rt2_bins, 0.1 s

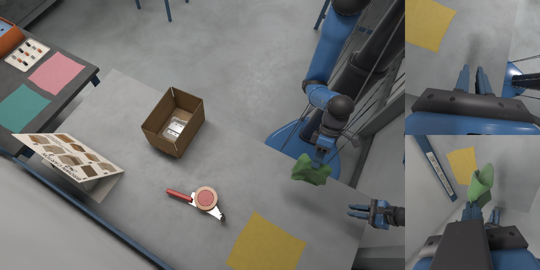R 517 -63 351, 58 14 -80, -81 10 -58, 3. L 545 161 167, 8 -63 -77, -99 -12 0, 19. Base. Camera 958 -229 1239, -35 -25 -90, -50 86 -5

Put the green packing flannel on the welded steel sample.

0 128 128 128 128 128 128 243 128 128 128 128 128 128 205 130 113 128
